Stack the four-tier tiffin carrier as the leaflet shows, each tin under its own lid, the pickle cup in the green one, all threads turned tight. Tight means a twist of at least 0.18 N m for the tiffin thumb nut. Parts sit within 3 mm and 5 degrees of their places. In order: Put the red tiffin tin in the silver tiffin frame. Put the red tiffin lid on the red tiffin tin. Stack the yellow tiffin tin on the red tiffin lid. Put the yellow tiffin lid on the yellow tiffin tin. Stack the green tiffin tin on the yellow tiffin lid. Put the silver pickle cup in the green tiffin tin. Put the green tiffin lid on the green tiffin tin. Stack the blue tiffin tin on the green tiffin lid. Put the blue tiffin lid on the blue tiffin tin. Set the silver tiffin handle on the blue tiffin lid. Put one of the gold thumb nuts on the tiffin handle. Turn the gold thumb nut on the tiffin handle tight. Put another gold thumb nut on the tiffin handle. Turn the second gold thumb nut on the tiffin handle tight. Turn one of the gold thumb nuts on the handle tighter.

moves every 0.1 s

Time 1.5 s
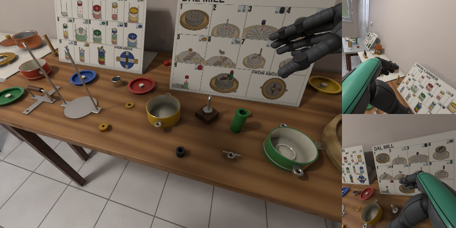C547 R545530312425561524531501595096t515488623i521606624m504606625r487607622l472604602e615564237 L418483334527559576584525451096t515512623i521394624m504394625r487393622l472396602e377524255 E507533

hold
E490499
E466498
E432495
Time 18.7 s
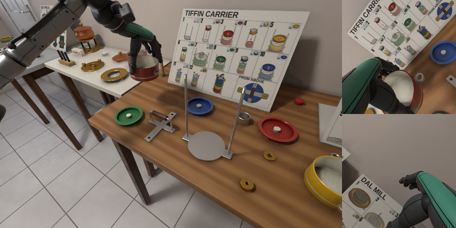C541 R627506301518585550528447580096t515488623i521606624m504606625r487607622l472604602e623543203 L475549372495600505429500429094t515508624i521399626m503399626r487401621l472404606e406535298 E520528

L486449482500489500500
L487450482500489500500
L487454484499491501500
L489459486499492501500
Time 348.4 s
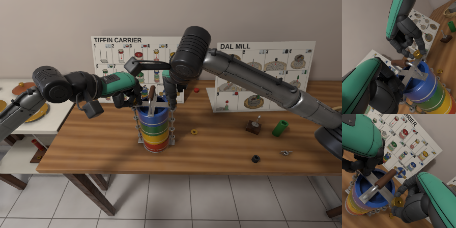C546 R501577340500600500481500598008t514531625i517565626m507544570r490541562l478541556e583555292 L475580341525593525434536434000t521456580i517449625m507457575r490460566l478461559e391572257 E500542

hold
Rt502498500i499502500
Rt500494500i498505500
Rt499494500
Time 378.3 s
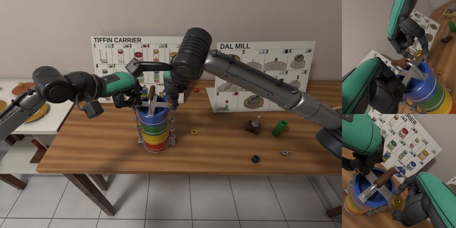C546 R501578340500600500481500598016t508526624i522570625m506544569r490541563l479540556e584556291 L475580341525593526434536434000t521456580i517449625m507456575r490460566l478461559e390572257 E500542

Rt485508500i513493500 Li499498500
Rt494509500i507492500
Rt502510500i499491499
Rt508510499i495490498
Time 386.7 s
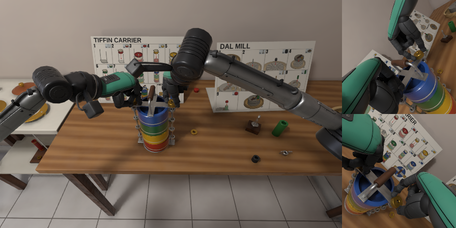C546 R501578340500600500481500598002t501535624i528559626m506544569r490541563l479540556e584556291 L475580341525593526434536434000t521456580i517449625m507456575r490460566l478461559e390572257 E500542

Rt510505499i496495498
Rt511506498i495495497
Rt511506498i494495498
Rt511507498i493495498
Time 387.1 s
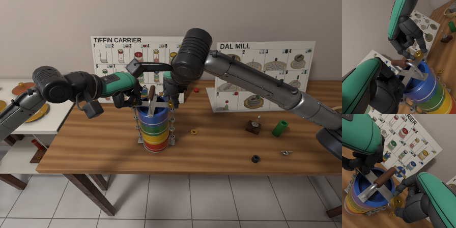C546 R501578340500600500481500598007t506532624i524563625m506544569r490541563l479540556e584556291 L475580341525593526434536434000t521456580i517449625m507457575r490460566l478461559e390572257 E500542

Rt511508497i493493497
Rt510509497i495492497
Rt509510497i498491498
Rt504499500i498501500
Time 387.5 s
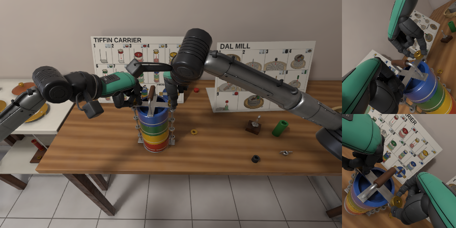C546 R501578340500600500481500598010t515530624i515566626m506544569r490541563l479540556e584556291 L475580341525593526434536434000t521456580i517449625m507456575r490460566l478461559e390572257 E500542

Rt503496500i499504500
Rt502495500i499504500
Rt497497500i503503500
Rt489500500i510500500
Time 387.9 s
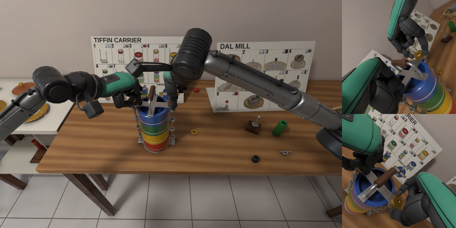C546 R501578340500600500481500598017t514525624i517571626m506544569r490541563l479540556e584556291 L475580341525593526434536434000t521456580i517449625m507456575r490460566l478461559e390572257 E500542

Rt484505500i515495500
Rt485508500i513493500
Rt493509499i506492499
Rt502510499i499491498
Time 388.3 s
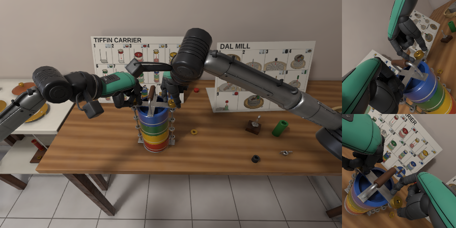C546 R501578340500600500481500598004t498534624i531562625m506544569r490541563l479540556e584556291 L475580341525593526434536434000t521456580i517449625m507456575r490460566l478461559e390572257 E500542

Rt508510499i495490498
Rt510507500i495493499
Ri496495499
Rt509506499i496496498
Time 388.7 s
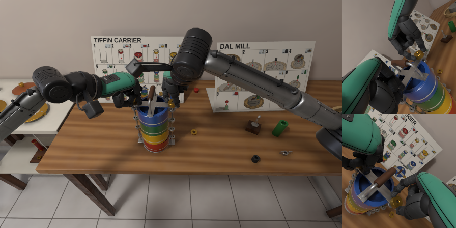C546 R501578340500600500481500598002t502535624i528559625m506544569r490541563l479540556e584556291 L475580341525593526434536434000t521456580i517449625m507456575r490460566l478461559e390572257 E500542

Rt510506499i495496498 Li500499500
Rt511506498i494496498
Rt511507498i493495498
Rt511508497i493494497
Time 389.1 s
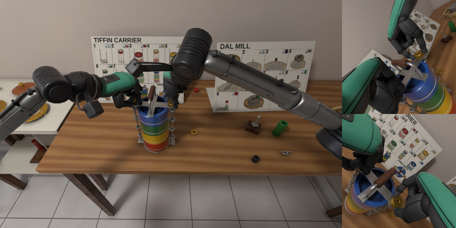C546 R501578340500600500481500598008t508531625i521564626m506544569r490541563l479540556e584556291 L475580341525593526434536434000t521456580i517449625m507456575r490460566l478461559e390572257 E500542

Rt511509497i494493498
Rt510510497
Rt505500499i497501500
Rt503498500i499503500
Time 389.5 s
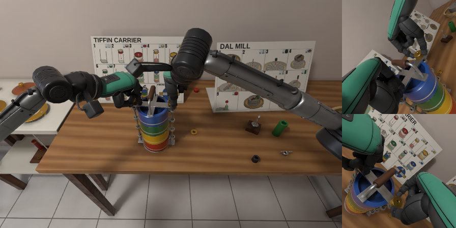C546 R501578340500600500481500598012t515529624i515567626m506544569r490541563l479540556e584556291 L475580341525593526434536434000t521456580i517449625m507456575r490460566l478461559e390572257 E500542

Rt502496500i499505500
Rt499497500i501504500
Rt492498500i507501500
Rt485503500i513497500
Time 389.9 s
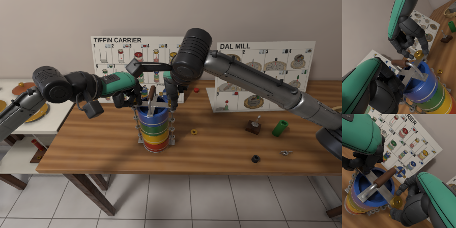C546 R501578340500600500481500598017t511526624i520570626m506544569r490541563l479540556e584556291 L475580341525593526434536434000t521456580i517449625m507456575r490460566l478461559e390572257 E500542

Rt484507500i514493500
Rt490508499i509492499
Rt499509499i502491499
Rt506510499i496490498
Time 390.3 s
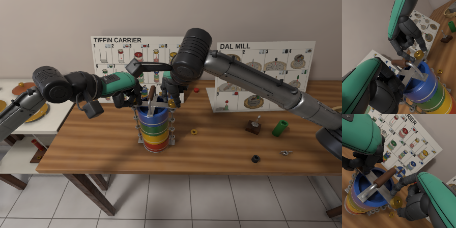C546 R501578340500600500481500598003t499534624i530560625m506544569r490541563l479540556e584556291 L475580341525593526434536434000t521456580i517449625m507456575r490460566l478461559e390572257 E500542

Rt508510499i494490498
Rt509507500i496495499
Rt509506500i496495499
Rt509506499i495496498
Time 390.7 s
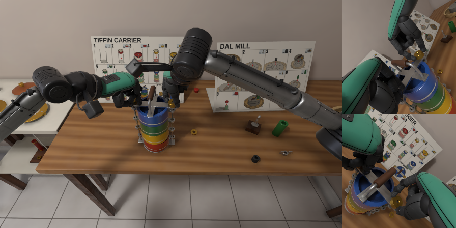C546 R501578340500600500481500598002t502535624i527560626m506544569r490541563l479540556e584556291 L475580341525593526434536434000t521456580i517449625m507456575r490460566l478461559e390572257 E500542

Rt510506499i495496498
Rt511506498i494495497
Rt512507498i494495498
Rt511507497i494494497
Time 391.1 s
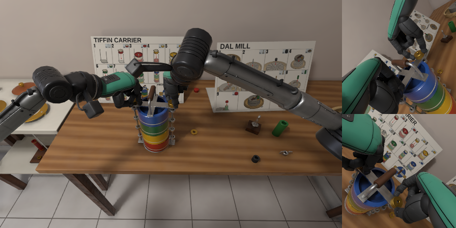C546 R501578340500600500481500598007t506532624i522564626m506544569r490541563l479540556e584556291 L475580341525593526434536434000t521456580i517449625m507456575r490460566l478461559e390572257 E500542

Rt511508497i495492497
hold
Rt503499500i498502500
Rt501496500i500505500
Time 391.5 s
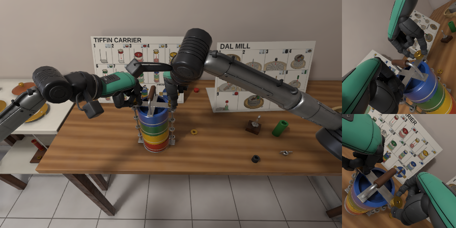C546 R501578340500600500481500598012t513529624i516567625m506544569r490541563l479540556e584556291 L475580341525593526434536434000t521456580i517449625m507456575r490460566l478461559e390572257 E500542

Rt500496500i501505500
Rt495498500i505502500
Rt489502500i510498500
Rt486506500i513494500
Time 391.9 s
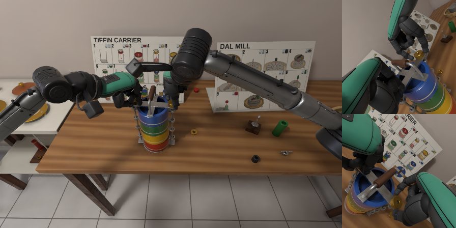C546 R501578340500600500481500598015t505527624i524569625m506544569r490541563l479540556e584556291 L475580341525593526434536434000t521456580i517449625m507456575r490460566l478461559e390572257 E500542

Rt489507500i511493500
Rt497508500i504493500
Rt504509500i497491499
Rt508511499i493489498 Li500500499
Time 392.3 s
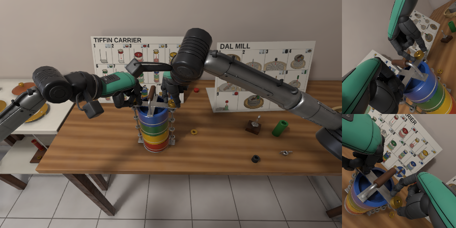C546 R501578340500600500481500598002t500535624i529559625m506544569r490541563l479540556e584556291 L475580341525593526434536434000t521456580i517449625m507456575r490460566l478461559e390572257 E500542

Rt509507499i494493498
R499501502i497495498
Ri497495498
Rt508507500
Rt509507500i497496499
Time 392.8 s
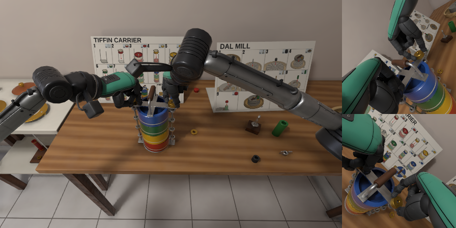C546 R501578340500600500481500598002t501534624i527558625m506544569r490541563l479540556e584556291 L475580341525593526434536434000t521456580i517449625m507456575r490460566l478461559e390572257 E500542

hold
Rt509507499i497496498
Rt509507499
hold
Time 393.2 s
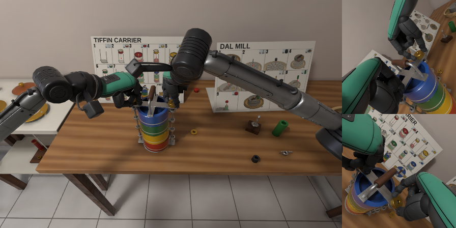C546 R501578340500600500481500598004t502533624i526560625m506544569r490541563l479540556e584556291 L475580341525593526434536434000t521456580i517449625m507456575r490460566l478461559e390572257 E500542

Rt501500500i500503501
Rt499498500i502505501
Rt498497500i503506500
Rt498499500i503503500
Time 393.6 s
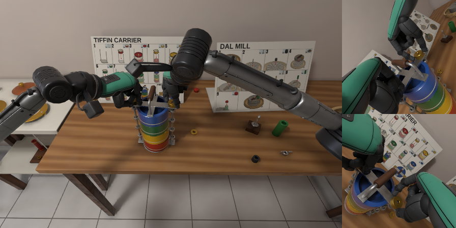C546 R501578340500600500481500598008t501531624i527564626m506544569r490541563l479540556e584556291 L475580341525593526434536434000t521456580i517449625m507456575r490460566l478461559e390572257 E500542

Rt498501500i503501500
Rt497502500i503498500
Rt497503500i503497500
Rt500504500i501496500
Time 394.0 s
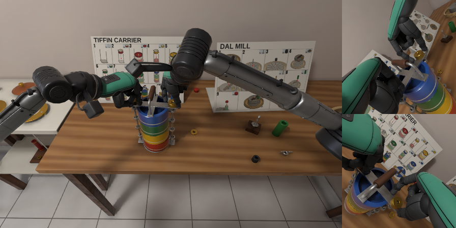C546 R501578340500600500481500598007t497532624i531564626m506544569r490541563l479540556e584556291 L475580341525593526434536434000t521456580i517449625m507456575r490460566l478461559e390572257 E500542

Rt504506500i497494499
Rt508509499i494491498
Rt509510499i494491498
Rt510506500i497495499
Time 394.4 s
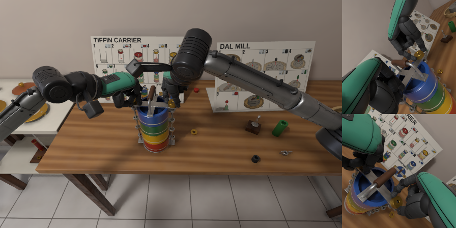C546 R501578340500600500481500598001t499536624i528558625m506544569r490541563l479540556e584556291 L475580341525593526434536434000t521456580i517449625m507456575r490460566l478461559e390572257 E500542

Rt509506500
hold
hold
Ri497496498
Rt509506499
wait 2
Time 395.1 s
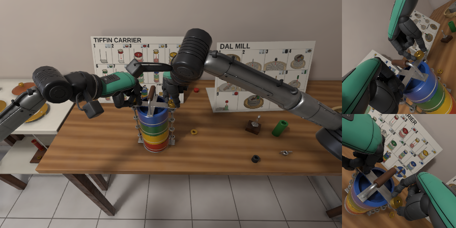C546 R501578340500600500481500598002t500534624i527559625m506544569r490541563l479540556e584556291 L475580341525593526434536434000t521456580i517449625m507456575r490460566l478461559e390572257 E500542

hold
Rt505507500i499496499
Rt501502500i502502500
Rt498498500i504505500
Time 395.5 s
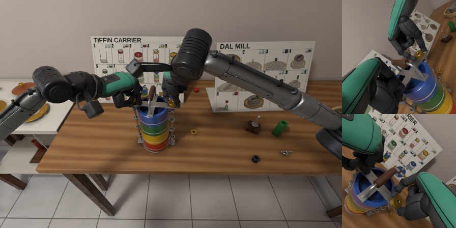C546 R501578340500600500481500598003t499534624i528560625m506544569r490541563l479540556e584556291 L475580341525593526434536434000t521456580i517449625m507456575r490460566l478461559e390572257 E500542

Rt500496500i502506500
Rt505494500i497507500
Rt511493500i490507500
Rt514494500i488505500
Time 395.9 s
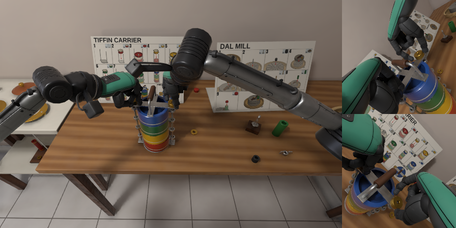C546 R501578340500600500481500598015t507527624i522569625m506544569r490541563l479540556e584556291 L475580341525593526434536434000t521456580i517449625m507456575r490460566l478461559e390572257 E500542

Rt499501500i501499500
Rt501499500i499500500m500499503r500500501l500500501
Rt505498500i496500500m500499505r500499503l500500502
hold
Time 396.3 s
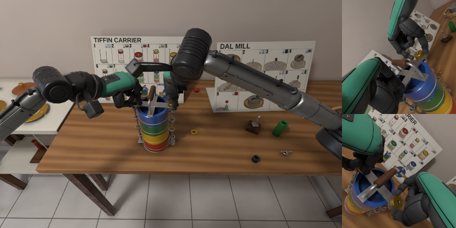C546 R501578340500600500481500598016t513525624i518570625m506543573r490540565l479540558e584556291 L475580341525593526434536434000t521456580i517449625m507456575r490460566l478461559e390572257 E500542

Rt504497501i496502501r500500501l500499501
Rt501492502i499510502m499502508l500499501
Rt501483502i502518502m498512533
Rt501473500i503525500m497541548r500500501
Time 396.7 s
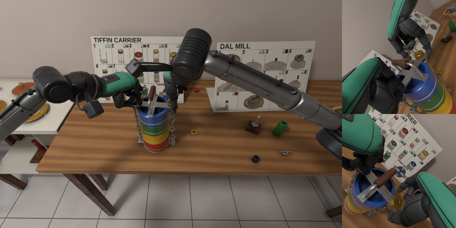C546 R501578340500600500481500598040t515512626i517585628m505549599r490540565l478539559e584556291 L475580341525593526434536434000t521456580i517449625m507456575r490460566l478461559e390572257 E500542

Rt500473498i505520499m499553538l500500501 Li500499500
Rt500482497i506514498m502543516
Rt500491498i505509498m503521502
Rm502512499
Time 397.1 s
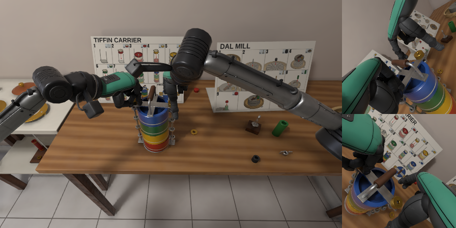C546 R501578340500600500481500598096t515489623i523603625m506599626r490540566l478539559e584556291 L475580341525593526434536434000t521456580i517449625m507456575r490460566l478461559e390572257 E500542

hold
Ri500501500
R500501501500498500500t500505501i500492501m500493500
R500501501500494500500t500511501i500486501m500487500
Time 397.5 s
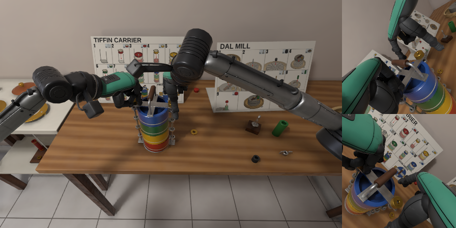C546 R501579340500600500479500598094t515491624i524600626m506601625r490540566l478539559e584556291 L475580341525593526434536434000t521456580i517449625m507456575r490460566l478461559e390572257 E500542

R501501501500490500500t500515501i500489500m500487500
R501501500500487500500t499513500i500495498m500488500
R501501500500487501500t499512500i500494499m500488500
R500501501500490501500t500513500i500488500m500488500
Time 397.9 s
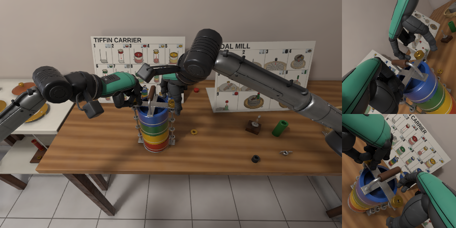C546 R502579340500600501462499592062t515509624i524588625m506584625r490540566l478539559e587556289 L475580341525593526434536434000t521456580i517449625m507456575r490460566l478461559e390572257 E500542

R500501502500494500500t500512500i500487500m500488500
R500501502500497500500t500510500i500488500m500493500
Rt500502500i500495500m500495500
R500500501t500502500i500495500m500497500
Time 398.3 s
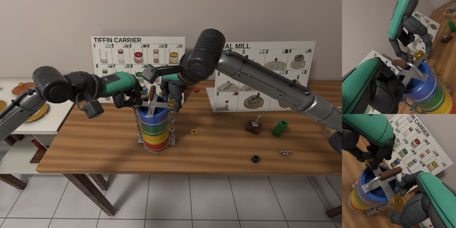C546 R502579340500600501458499591041t515519625i524575625m506574625r490540566l478539559e588556289 L475580341525593526434536434000t521456580i517449625m507456575r490460566l478461559e390572257 E500542

Rt500500499i500499500m500499500
Rt500506499i500497500m500497500r500500498l501500499
Rt500499500i499500500m500501500r499500500l501500500
Rt500503500i500498500m500498500r500500499
Rt500500501i500499500m500500501r500500501
Rt500503500m500498500
Rt500499500i500501500m500501500
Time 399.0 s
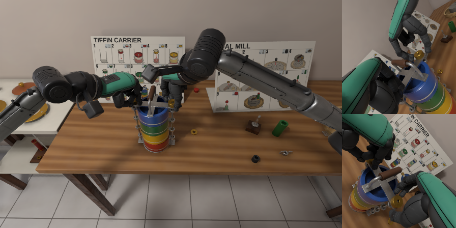C546 R502579340500600501458499591036t515522624i524572625m506572625r490540566l479539559e588556289 L475580341525593526434536434000t521456580i517449625m507456575r490460566l478461559e390572257 E500542

Rt500499500
Rm500501500
Li500500499
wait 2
Rt500505500i500495500m500495500
hold
Rt500505500i500495500m500495500
Rt500504500i500495500m500495500
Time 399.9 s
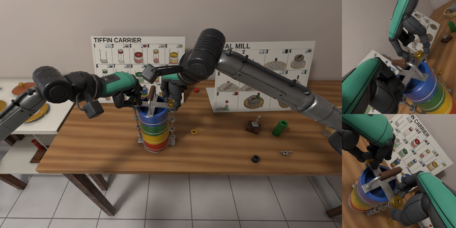C546 R502579340500600501458499591027t515526624i524568625m506568626r490540566l479539559e588556289 L475580341525593526434536434000t521456580i517449625m507456575r490460566l478461559e390572257 E500542

Rt500504500i500495500m500499500
Rt500504500i500495500
Rt500504500i500499500
Rt501508498i499495499m500494498r500500499
Rt502519494i498490497m499488496r500500497l500500498
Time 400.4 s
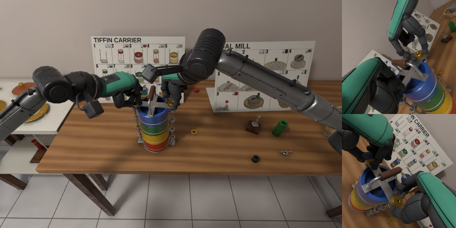C546 R502579340500600501458499591020t515530624i524564626m506567626r490540566l479539559e588556289 L475580341525593526434536434000t521456580i517449625m507456575r490460566l478461559e390572257 E500542

Rt503528488i498484494m499484493
Rt502521492i498488496m500488495r500500497l501500497 Li500499500
Rt502518494i498490497m500490496r500500497
Ri498491497r500500497l501501498
Rr500500497l500500498
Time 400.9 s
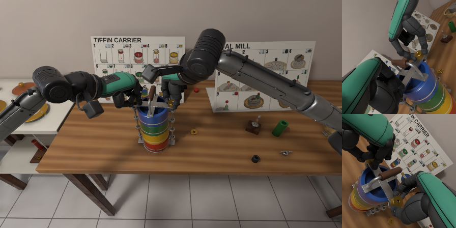C546 R502579340500600501458499591018t515531624i524563625m506565625r490540560l479540555e588556289 L475580341525593526434536434000t521456580i517449625m507456575r490460566l478461559e390572257 E500542

hold
R500500501499502500500r500501497l500500498
R500500501499506500500
R500501501500510500500
R500500501500512500500t503521492i498489496m500489496r499501498l500501498
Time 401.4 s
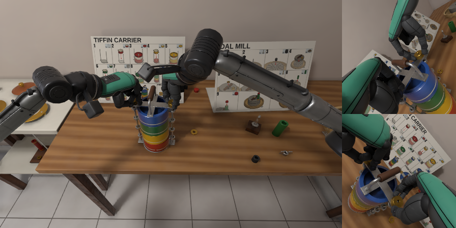C546 R501579340499600500465499594018t514531624i524563625m506566625r490541558l479540553e587556289 L475580341525593526434536434000t521456580i517449625m507456575r490460566l478461559e390572257 E500542

R500500501500512500500t504524491i498488496m500487495
R500500501500511499500t505527489i498486495m499485494r500501499
R501500501500511499500r500502499l500501499
R501500502500512500500
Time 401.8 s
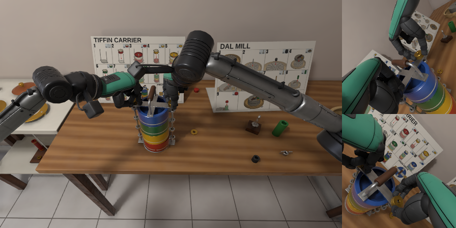C546 R502579340500600501481499598017t514532624i525562625m506566625r490542556l478541551e584557291 L475580341525593526434536434000t521456580i517449625m507456575r490460566l478461559e390572257 E500542

R501500502499512500500
R501500501499511500500e493497504
R500500501500511500500
R501500501500512500500
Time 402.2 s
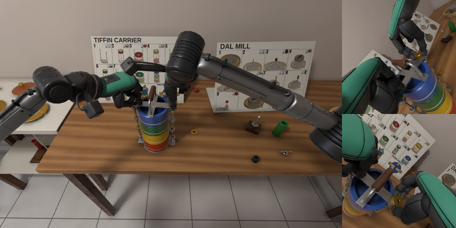C546 R502579340499600500498500600017t514532624i525562625m506566625r490543556l478542551e581556292 L475580341525593526434536434000t521456580i517449625m507456575r490460566l478461559e390572257 E500542

R501500501500512500500
R501500501500511499500 Li500500499
R501500501499511499500
R501500501499511500500
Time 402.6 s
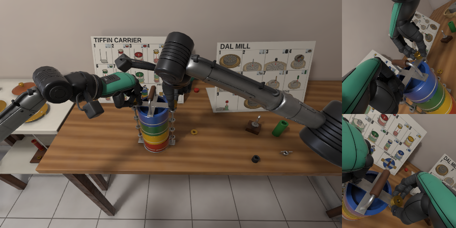C546 R502579340500600500515500599017t514532624i525562625m506565625r490543556l478542551e577557294 L475580341525593526434536434000t521456580i517449625m507456575r490460566l478461559e391572257 E500542

R501500501500509500500
R501500501500505500500
hold
Rt506526489i496486495
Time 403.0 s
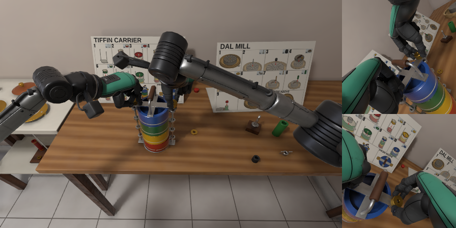C546 R501579340499600501523500597017t514532624i525562625m506565625r490543556l478542551e575557294 L475580341526593526434536434000t521456580i517449625m507456575r490460566l478461559e391572257 E500542

hold
R500500501
hold
hold
hold
R500500501
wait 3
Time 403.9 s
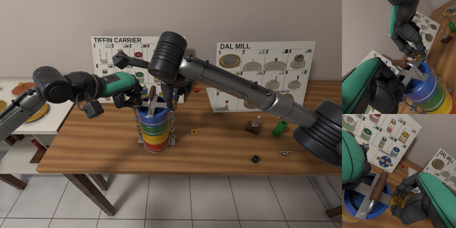C546 R501579340499600500523500597018t515531624i523563625m505565625r490543556l478542551e574557294 L475580341525593526434536434000t521456580i517449625m507456575r490460566l478461559e390572257 E500542

Rt503520493i498489496m500490496
Rt501507498i499496499m500496499
Rt500499500i500501500m500501500
Rt500499500i500501500m500501500
Rt500499500i500502500m500502500
Rt500498500i500502500m500502500
Rt500494500i500505500m500505500r500499501l500499501
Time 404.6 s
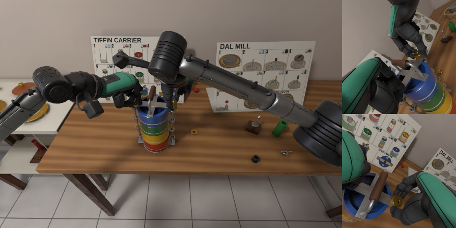C546 R501579340500600500523500597023t515529624i524566626m505568626r490543556l478542551e574557294 L475580341525593526434536434000t521456580i517449625m507456575r490460566l478461559e390572257 E500542

Rt500493500i500507500m501506500r500499502
Ri500505500m501503500r500498506l501498505
Rr500499504l501499504
Rr500499506
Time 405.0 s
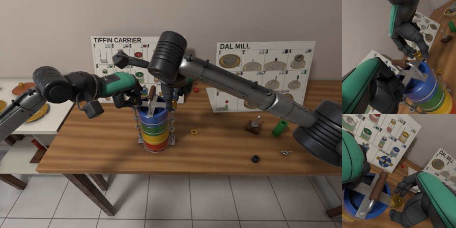C546 R501579340499600500523500597035t515522624i524573626m506573626r490541561l478540555e574557294 L475580341525593526434536434000t521456580i517449625m507456575r490460566l478461559e390572257 E500542

Rr500499505l501499503
Rr500499503 Li500499500
R500501501500496500500r500500502l500499502
R501501501500492500500l500500502
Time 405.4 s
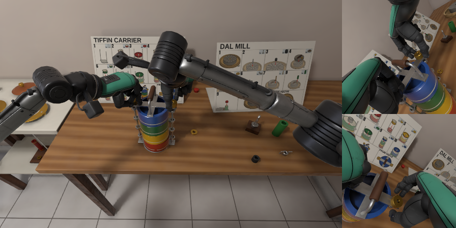C546 R501579340499600500521500598036t515522624i524573626m506573626r490540565l479538558e575557294 L475580341525593526434536434000t521456580i517449625m507456575r490460566l478461559e390572257 E500542

R502500501499487499500
R501500501499483500500
R500500502500481500500
R500501501500480500500
